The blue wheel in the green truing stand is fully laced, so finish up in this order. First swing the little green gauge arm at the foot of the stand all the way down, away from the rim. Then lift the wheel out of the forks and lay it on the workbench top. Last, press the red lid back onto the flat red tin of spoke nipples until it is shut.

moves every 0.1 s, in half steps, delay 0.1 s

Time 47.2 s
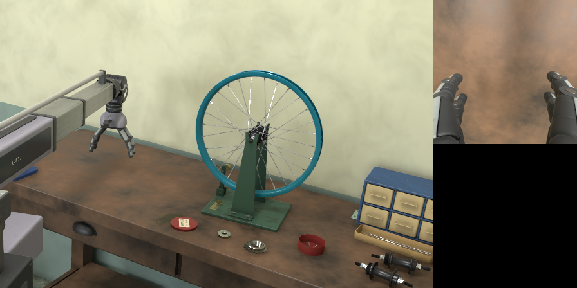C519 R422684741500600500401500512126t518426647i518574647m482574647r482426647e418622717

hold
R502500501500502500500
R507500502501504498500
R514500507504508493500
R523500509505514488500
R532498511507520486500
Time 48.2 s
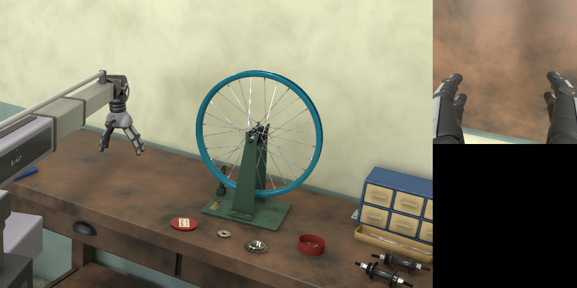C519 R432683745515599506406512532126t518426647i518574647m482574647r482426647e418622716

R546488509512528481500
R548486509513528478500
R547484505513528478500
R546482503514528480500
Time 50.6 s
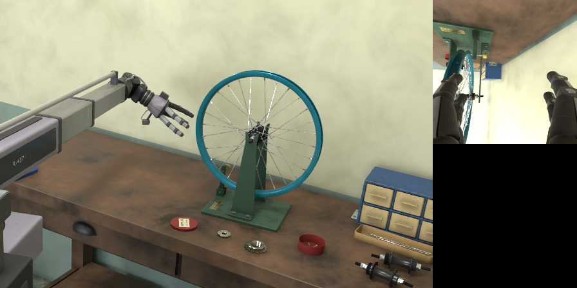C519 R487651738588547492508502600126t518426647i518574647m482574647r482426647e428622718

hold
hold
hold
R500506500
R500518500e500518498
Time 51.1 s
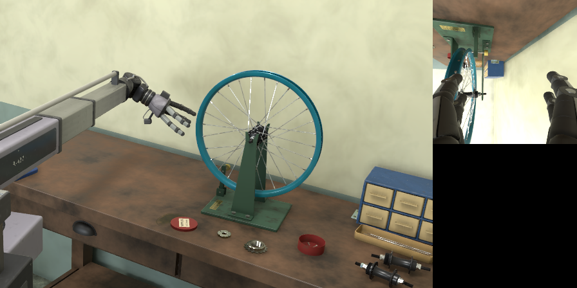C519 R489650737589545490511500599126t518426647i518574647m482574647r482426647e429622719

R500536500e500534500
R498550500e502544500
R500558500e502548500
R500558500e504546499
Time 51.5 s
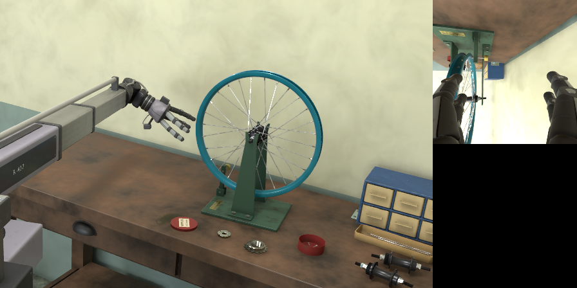C519 R488657737588546490511500599126t518426647i518574647m482574647r482426647e429629719

R500552500e502544500
R500542500e498544500
R500526500e496532499
hold
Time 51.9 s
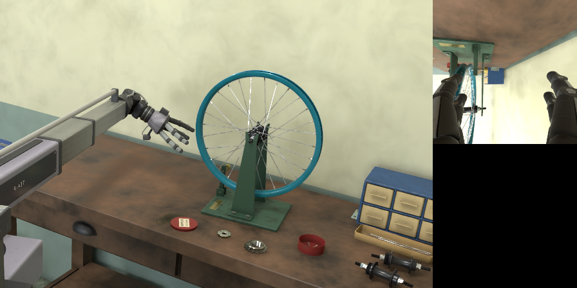C519 R488667737588546490511500599126t518426647i518574647m482574647r482426647e429638719

hold
hold
hold
hold
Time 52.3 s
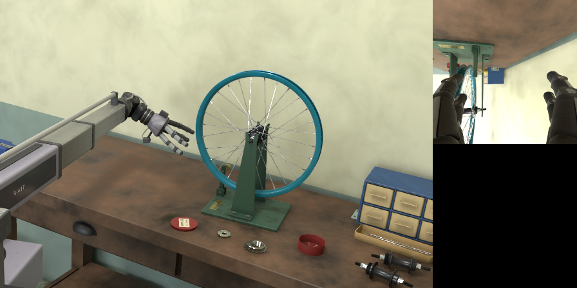C519 R488668737589545490511500599126t518426647i518574647m482574647r482426647e428640719

R508500498
R519500495
R537500491
R550500487
R567500481
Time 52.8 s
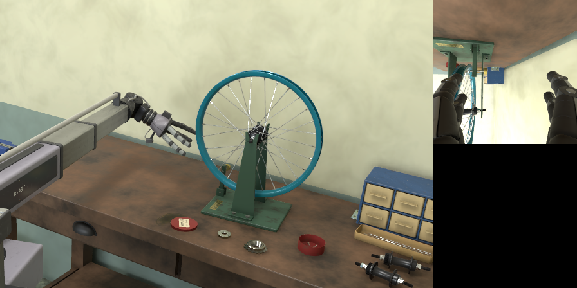C519 R492668736589545490511500599126t518426647i518574647m482574647r482426647e432640718

R580500476
R587498470
R587498470
R589498467
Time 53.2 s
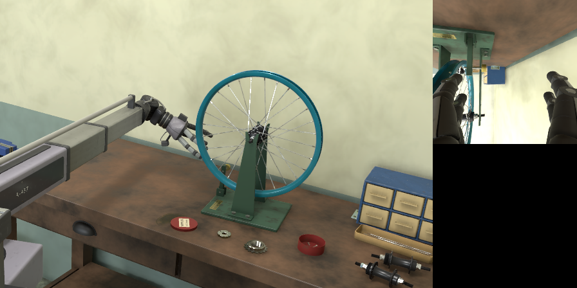C519 R508668732589545490511500599126t518426647i518574647m482574647r482426647e446640714

R585500468
R579502470
R570506474501500504500
R559514479502500508500
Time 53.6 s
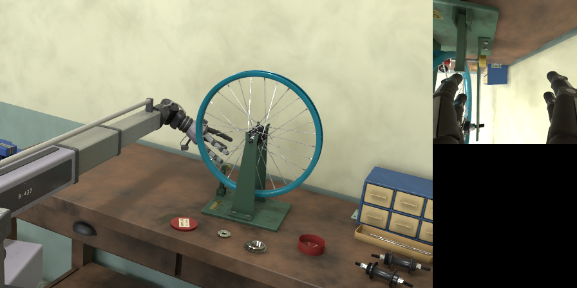C519 R528668724588546490511500599126t518426647i518574647m482574647r482426647e465640707

R547520482501500510500
R530520488501498512500
R517520494501500512500
R504516499502500510500
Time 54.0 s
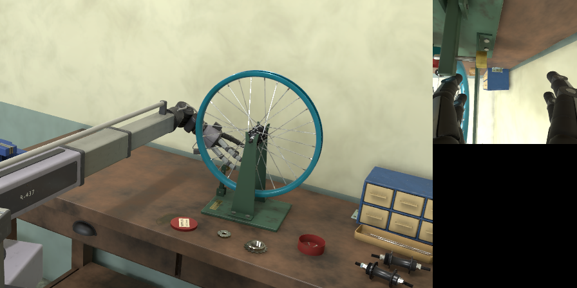C519 R536672721585553491510500599126t518426647i518574647m482574647r482426647e474640704

R498512500501500506500
R492504502
R487500505
R476498510
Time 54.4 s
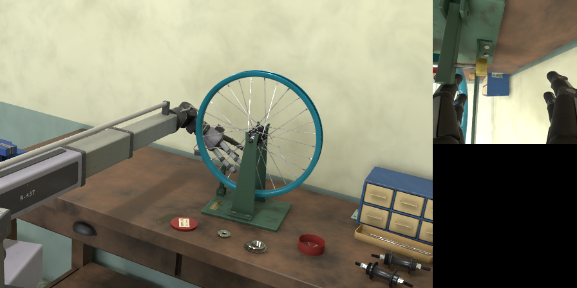C519 R536674721583556491510500599126t518426647i518574647m482574647r482426647e474640705

R466496513501500498500
R458496515
R453500518500500500500
R453506518501502504500
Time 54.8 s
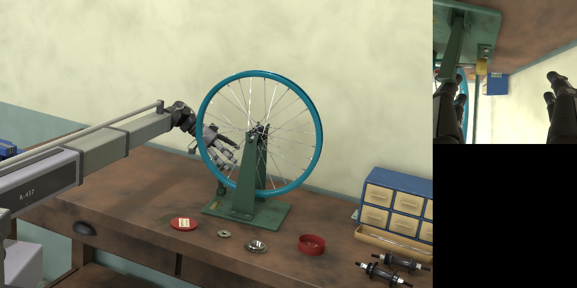C519 R530674724583555492510500600126t518426647i518574647m482574647r482426647e468640706

R455512518501502506500t501500500
R457518517501500510500
R459524517501500514500
R465530515502500518500
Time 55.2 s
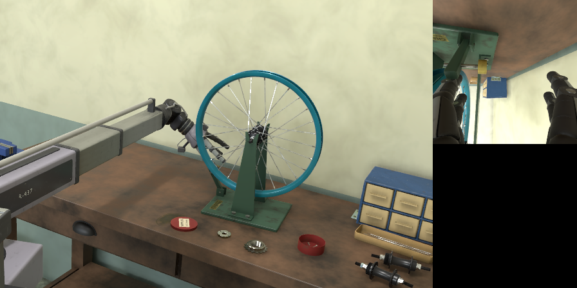C519 R520676727581559492510500599126t519426647i518574647m482574647r482426647e461640709

R468534514503500522500
R474534513503500522500
R480532509503502522500
R487524505502502518500
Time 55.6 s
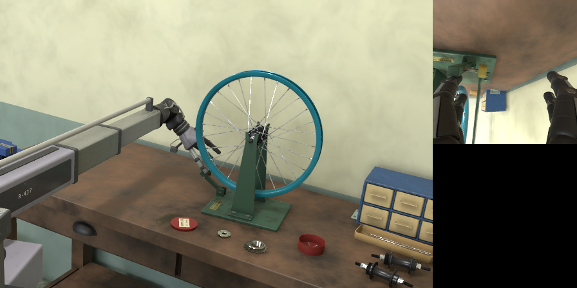C519 R513683730572569493510500600126t519426647i518574647m482574647r482426647e460640711

R495516503501500512500
R498508500
hold
hold
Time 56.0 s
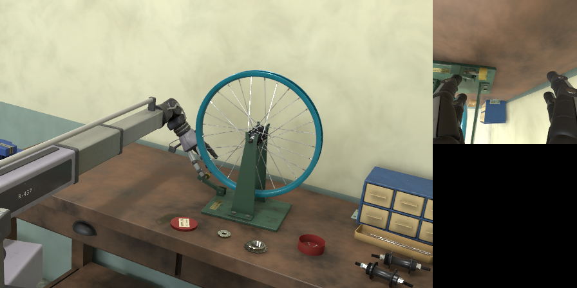C519 R511686731565576493510501599126t517426646i518574647m482574647r482426647e462640712

hold
R497496503503502497500t502503500i500498500m500497500r500503500
R493490504502502491500t501506500i500495500m500495500r500505500
R485478506500500484500
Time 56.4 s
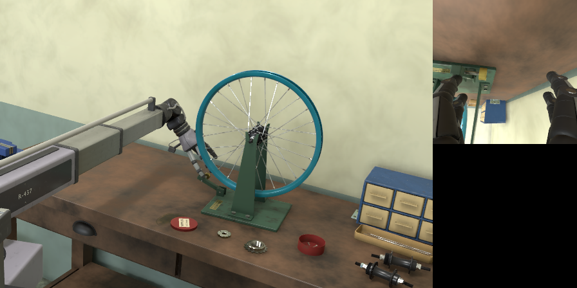C519 R511686731566575492510501599126t517426646i518572647m482572647r482428647e462640712

R477470506503500479500t501500501i500496500m500496500r500504500
R459476494514500482500i500496500m500496500r500504500
R448488480527500491500t500497500i500496500m500496500r500504500
R443498469533498500500t500510502i500489503m500489503r500511503
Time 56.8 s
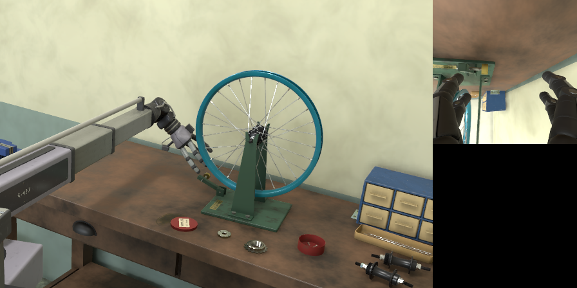C519 R505681731574567497510494599122t519428647i518566647m482566647r482434647e452640711

R445506462536498505500t500502500i500499500m500499500r500501500
R452510456536498512500t500504499i500501499m500501499
R457510453536498514500t500503499
R464510447535500516500t500516502i500479502m500479502r500521502
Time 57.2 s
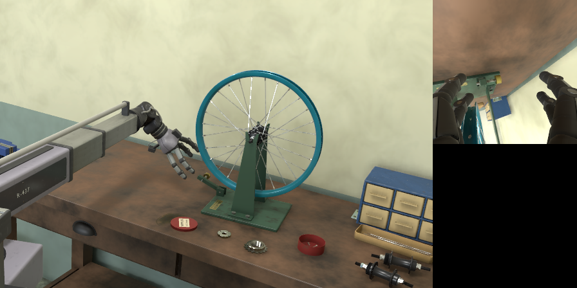C519 R492683722570569518510466593113t518434647i518563647m482563647r482437647e441640687

R469510444534500518500t500502499i500501499m500501499r500499499
R473510443534500520500t500497499i500505499
R477506442532502521500m500511498
R480504439533502523500
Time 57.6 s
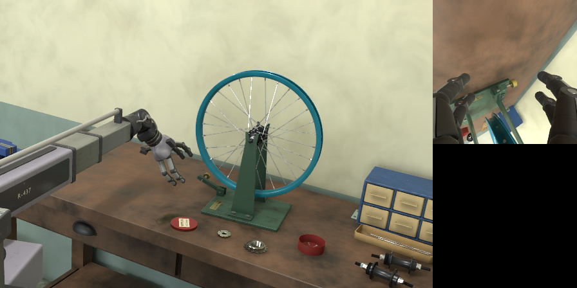C519 R487684712561572533516448584108t518437647i518561647m482561647r482439647e440640671

R487502439531502523500
R491500440531504523500
R496496441531506523500
R498494443529506524500
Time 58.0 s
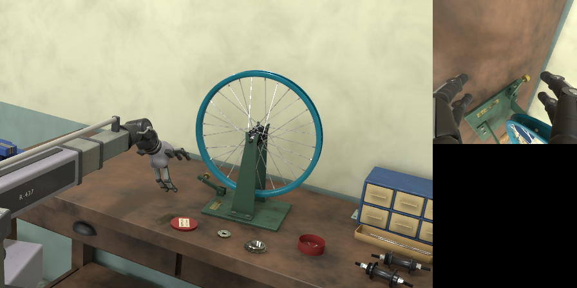C519 R484685700550572547528434570111t518436647i518563647m482563647r482436646e442640650

R502492444529506524500
R507488447529508524500
R510484448529510524500
R513482451529510524500
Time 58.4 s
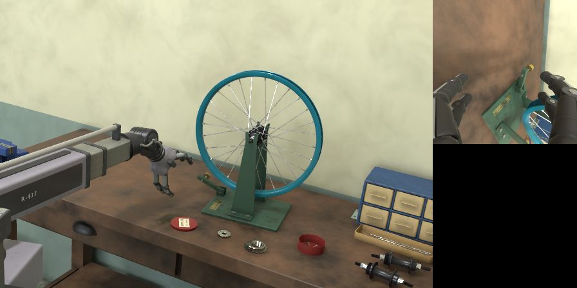C519 R485682687540568562546427551111t518436647i518563647m482564647r482436646e448640628

R517480454528510522500
R522478455528510522500
R522476457528512522500
R527474460529512524500
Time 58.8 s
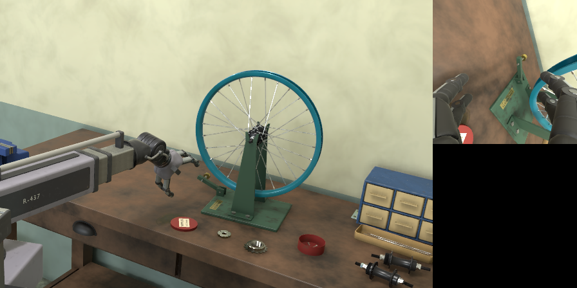C519 R488678679535561571559427534111t518436647i518563647m482564647r482436646e452640617

R530472464529512524500
R534470465528512522500
R535468466528512522500
R538468470528512522500
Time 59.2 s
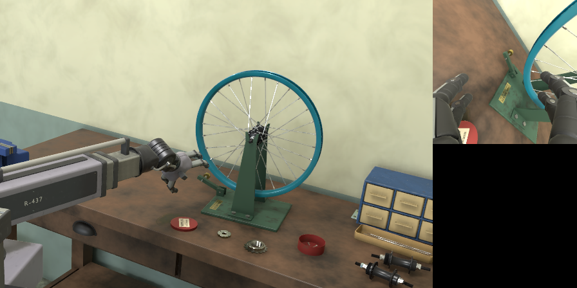C519 R495672672532551580573433514111t518436647i518563647m482564647r482436646e458640605

R542468471529512524500
R545466474529512524500
R547464476530512521500
R550462477530512521500
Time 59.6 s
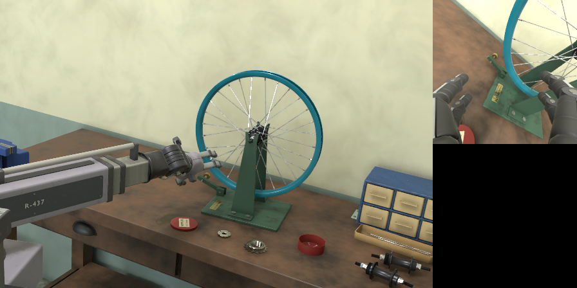C519 R504665666531540586584446494111t518436647i518563647m482564647r482436646e465640597

R552462479530510521500
R555460480531510523500
R555460482531508523500
R558458483530508521500
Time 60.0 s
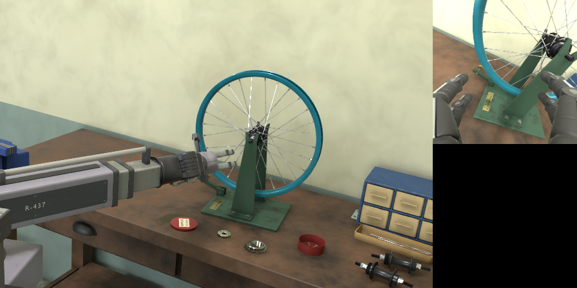C519 R516655662532524591591467477111t518436647i518563647m482564647r482436646e477640590

R560456485532508521500
R560454485532506521500
R560456485532504521500
R555462488527504516500
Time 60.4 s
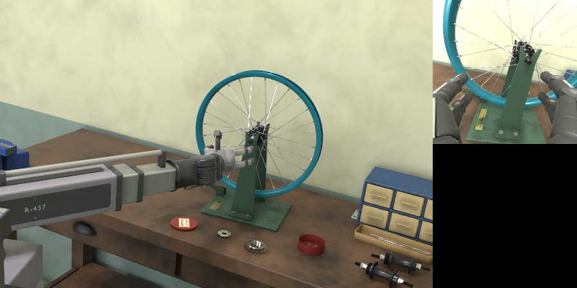C519 R527647659533511594594485468111t518436647i518563647m482564647r482436646e485640587

R548466492522502513500
R532474494517502510500
R519482495512502507500
R510490498
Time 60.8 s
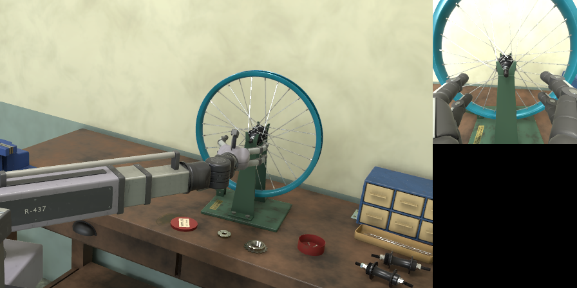C519 R536640657535500594594499465111t518436647i518563647m482564647r482436646e493640586

hold
R500500500
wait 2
R501500506500500498500
R503500514499500494500
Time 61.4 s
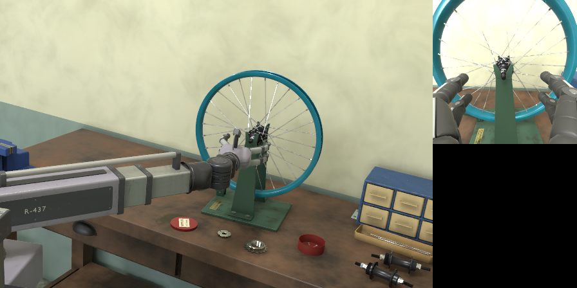C519 R537640657535499594594500465111t518436647i518563647m482564647r482436646e494640586

R506500523496500491500
R508502533495500487500
R509502545494500483500
R512500555493500479500
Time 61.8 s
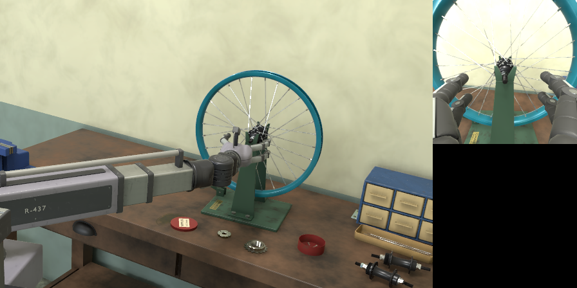C519 R538640663535499594593492465111t518436647i518563647m482564647r482436646e495640590

R515500558493500481500
R518500562494500485500
R520502561
R519500559
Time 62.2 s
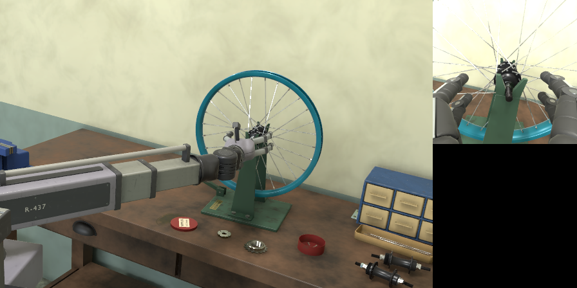C519 R541640675535499594592479466111t518436647i518563647m482564647r482436646e499640601

R518500545500500500500
R513500534t500504500i500498500m500497500r500503500
R508500525t500510500i500493500m500492500r500509500
R507500519t500512500i500489500m500488500r500512500
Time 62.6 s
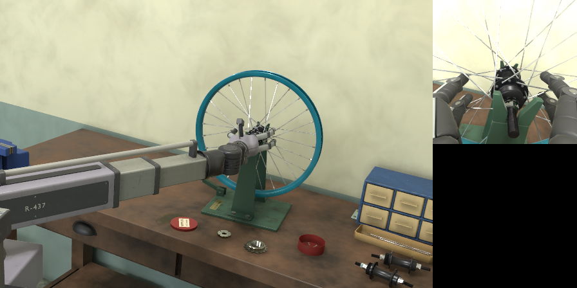C519 R544640684535500594592479466108t518438647i518562647m482562647r482438646e503640610

R508500515501500504500t500509500i500489500m500488500r500512500
R507498511504500509500t500505500i500489500m500488500r500512500
R508498506506500515500t500504500i500489500m500488500r500512500
R507498504506500517500t500492500i500489500m500488500r500512500
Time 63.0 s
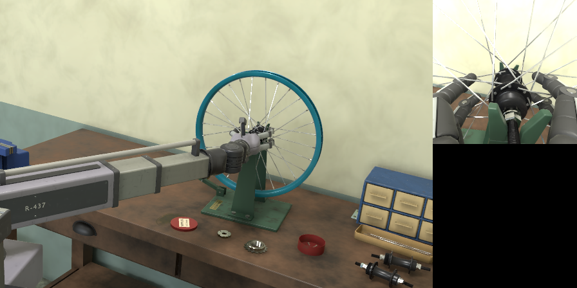C519 R546640687535499594592483466083t518449647i518548647m482547647r482453646e505640614

R507498502507500519500i500489500m500488500r500512500
R509500504506500517500i500488500m500488500r500499500
R509500502505500513500i500488500m500488500
R507500502504500509500i500488500m500488500r500496500
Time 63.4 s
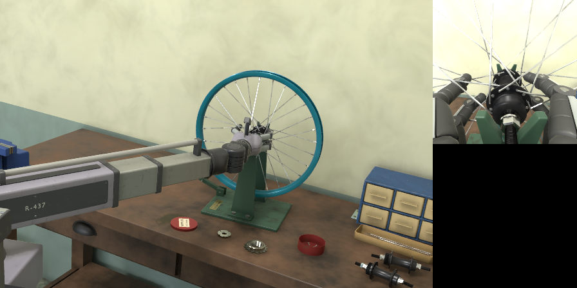C519 R547639688534499594594497466077t518440647i518533647m482531647r482456646e506640615

R505500503501500506500i500487500m500488500
Ri500487500m500488500
Rt500510500i500498499m500499499r500503500
Rt500515500i500498498m500498498r500509500
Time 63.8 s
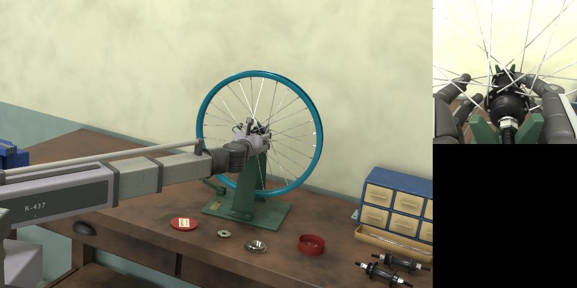C519 R547639688534499594594500466065t518440646i518520647m482520647r482454646e507640615

Rt500517500i500494497m500494497r500516499
Rt500514500i500490496m500490496r500516498
Ri500490497m500490497r500512499
Rt500510501m500493498r500508500
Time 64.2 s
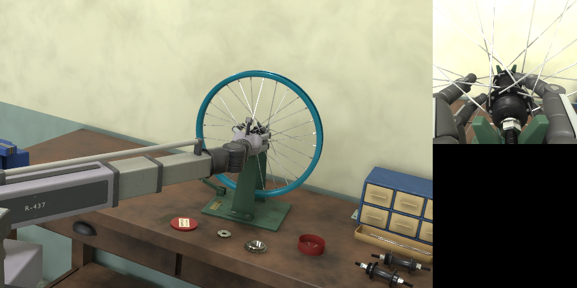C519 R547639689534499594594500466054t518449646i518519644m482517644r482463645e506640615

Ri500494499m500495499
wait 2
R505492497e501490498
R505478497e501476498
R503460495e501462498
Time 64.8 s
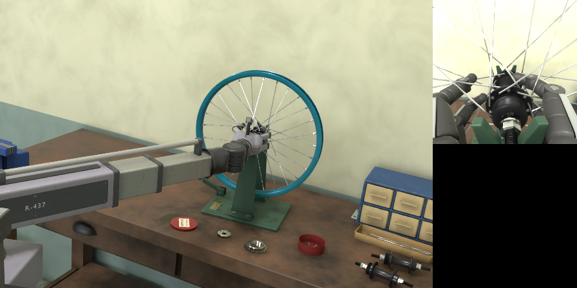C519 R547639689534499594594500466053t518449646i518519645m482516644r482462646e506640615

R501448496e501454498
R500440498e500454500
R498440500e500454500
R498444499e500456500
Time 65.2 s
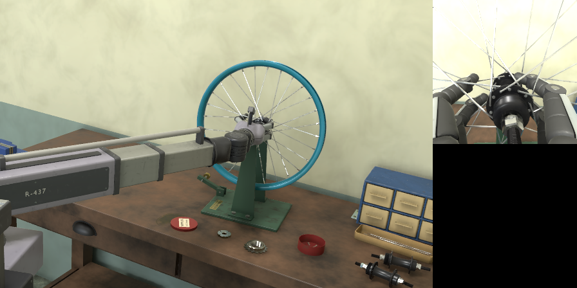C519 R548629688535498594594500465053t518452647i518521645m482517644r482464646e507630615

R498446499m500496500e500454500
R500454498e500454500
R500468498e500462500
Re500482500
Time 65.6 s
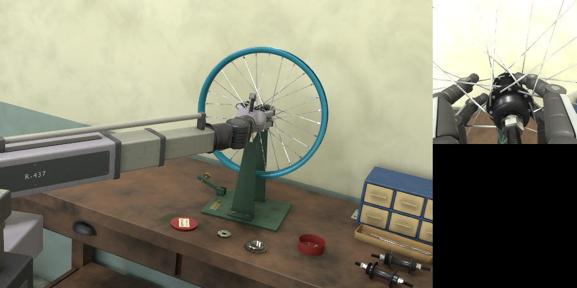C519 R548619688534497594594500466053t518452647i518521645m482517645r482464646e507620615

hold
hold
hold
hold
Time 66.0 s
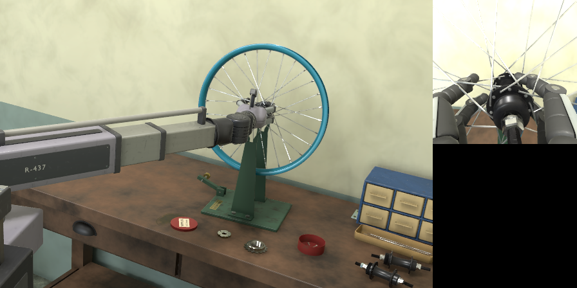C519 R548618688535499594594500465053t518452647i518521645m482518645r482464646e507618615

R489498505
R478500512
R462500520498498500500i500492498r500507499
R447502526498496500500
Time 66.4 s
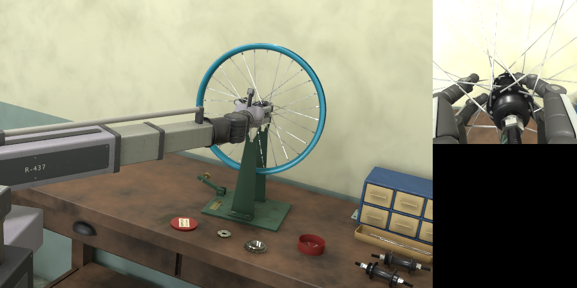C519 R545618690534499594594500466053t518452647i518521645m482518645r482464646e505618616

R426504535496494501500
R413508538494494500500
R405510540494496500500
R404512537492496500500
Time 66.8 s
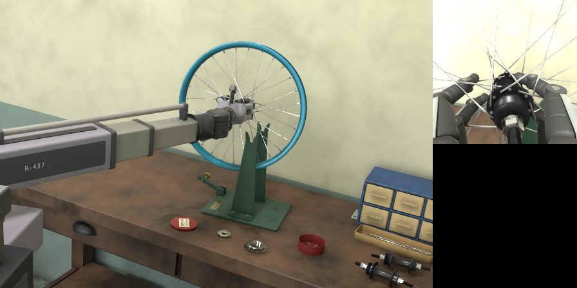C519 R527619699531502595595499469053t518453647i518522645m482518645r482465645e490618622

R404516535490494501500
R405518530487494499500
R406524528485494500500
R404528526485494498500
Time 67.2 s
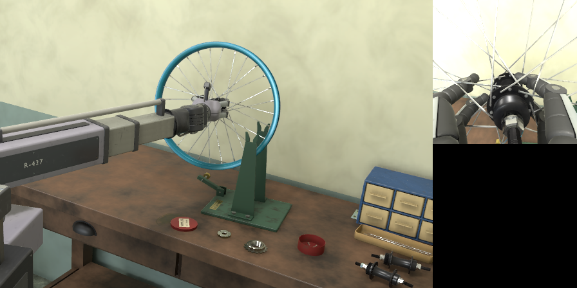C519 R509623705528508596596497472053t518453647i518522645m482518645r482465645e478618626

R405538526481494497500
R410544527477494498500
R417550529473492499500
R426556533469492500500
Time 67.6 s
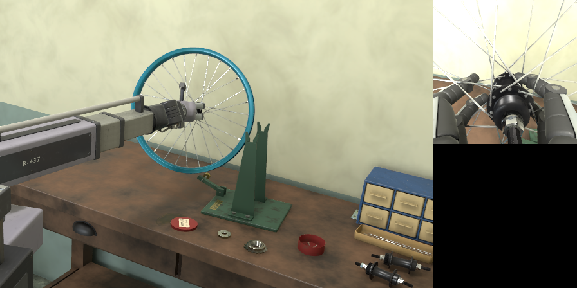C519 R487632712523523594597491478053t518453647i518522645m482518645r482465645e459618632

R431562538465492501500
R434566541464492503500
R436568541462492505500
R438568540461494508500
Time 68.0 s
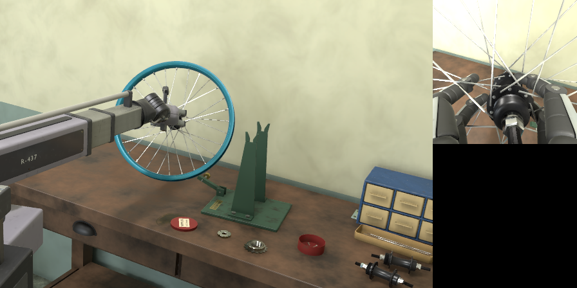C519 R475644719518543588598488485053t518453647i518522645m482518645r482465645e452618641

R434568541459496508500
R432566542458498506500
R429560538460498506500
R425556538460498506500
